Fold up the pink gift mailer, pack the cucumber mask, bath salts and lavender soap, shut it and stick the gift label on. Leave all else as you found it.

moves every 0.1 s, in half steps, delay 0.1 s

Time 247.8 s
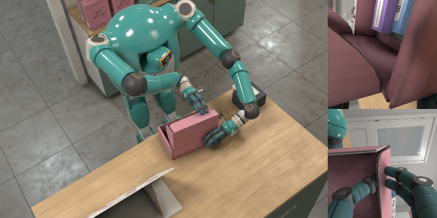C550 R517812502543500410500400500001t500492644i512511646m488511646e448773509 L522851487419542459530590532020t500519646i512482647m488482647e554818584

R496470509535500516500t500496500i500503500m500503500e469460491
R496470509535500516500t500486501i500512500m500513500e469466491
R498468507535500516500t500483501i500516499m500518499
R498472507531500515500t500485501i500512500m500512500
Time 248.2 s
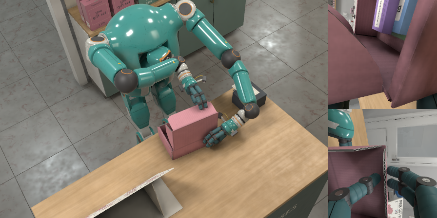C550 R516805505541528413511404475013t500486644i512517647m488517646e441764507 L522851487419542459530590532020t500519646i512482647m488482647e555818584

R489472523518500508500i500506500m500505500e489468505
R481472540509500504500e500452516 Lt500501500
R486468534512500505500e494452516
R493462514521500511500
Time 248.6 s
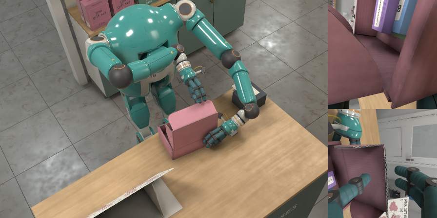C550 R514801509539543419518410461039t500472645i512528646m488528646e438757507 L522851487419542459530590532019t500518646i512482647m488482647e555818584

R505456486533502516500
R515462463540502519500
R524472449542500518500
R528486439544498518500
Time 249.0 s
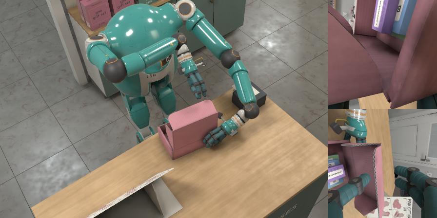C550 R514791509532565431527424441039t500471645i512528646m488528646e433751508 L522851487419542459530590532020t500519646i512482647m488482647e554818584

R532508430542498518500 Lt500500499
R532520430535500516500
R521518453521500509500
R508506483507500502500
